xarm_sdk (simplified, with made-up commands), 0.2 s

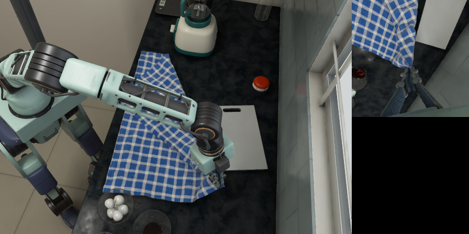R 670 202 147, 21 9 -97, 24 96 14, 2. Camera 818 -171 1029, -36 42 -83, 73 68 3
arm.set_servo_cartesian([669.9, 202.3, 146.7, 171.9, 10.4, 164.7])
arm.set_gripper_position(10)

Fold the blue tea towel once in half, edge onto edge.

arm.set_servo_cartesian([633.7, 188.5, 183.7, 167.8, 9.9, 161.7])
arm.set_gripper_position(1)
